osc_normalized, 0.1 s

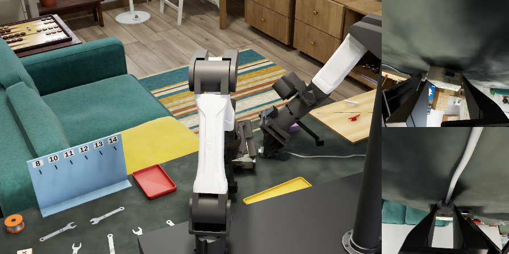R 437 -22 21, 29 64 -71, -91 42 1, 30. L 417 69 26, 56 -50 -66, 43 86 -28, 63. Camera -650 551 886, 80 -25 -54, -33 -94 -5

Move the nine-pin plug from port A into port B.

[-0.002, 0.003, -0.002, 0.000, 0.000, 0.000, 0.47, 0.000, 0.000, 0.000, 0.000, 0.000, 0.000, -0.41]
